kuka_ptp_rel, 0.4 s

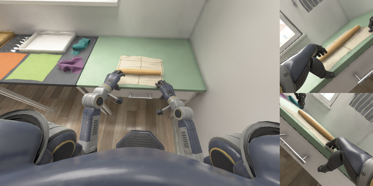R joints -12 -22 5 120 26 -30 -25, 432 -112 787, 51 18 -84, 79 29 54, 85, tips 15 -3 124, 21 97 127, 4 97 125, -12 97 122, -28 97 106. L joints -13 -13 12 127 20 -48 -17, 451 143 847, 50 -14 -85, -82 23 -52, 76, tips 15 -1 125, 21 -92 126, 4 -92 126, -13 -93 122, -28 -94 108. Torso joints 491. Base. Head 3 60. Camera 97 3 1335, 50 2 -87, 5 -100 0

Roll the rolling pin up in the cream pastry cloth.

R: PTP_REL {A1 -2.78, A2 -1.32, A3 1.81, A4 -2.02, A5 5.00, A6 6.40, A7 -4.00}
R: GRIP(77.8)
R: SET_thumb({thumb_x 0.0, thumb_y 7.1, thumb_z 1.0})
R: SET_index({index_x -0.3, index_y 0.6, index_z 0.6})
R: SET_middle({middle_x 0.0, middle_y -1.8, middle_z 0.0})
R: SET_ring({ring_x 0.0, ring_y -1.9, ring_z 0.0})
R: SET_little({little_x 0.7, little_y -2.5, little_z 1.2})
L: PTP_REL {A1 -5.40, A2 -8.00, A3 10.61, A4 -8.08, A5 31.72, A6 15.29, A7 -27.95}
L: GRIP(76.5)
